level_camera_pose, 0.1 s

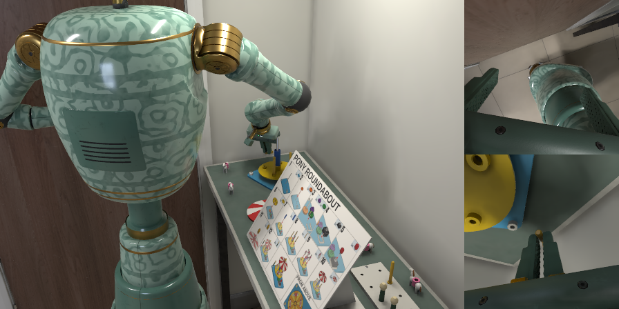R 104 809 1602, 18 92 36, -90 1 43, 6. L -431 755 1430, 7 98 20, 95 0 -31, 110. Base. Camera 866, -2 46 89, 100 4 0
R526702651518592536410501543006 L392689608507598520595500469110 B500500500

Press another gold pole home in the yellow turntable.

R526699647507597523405500531000
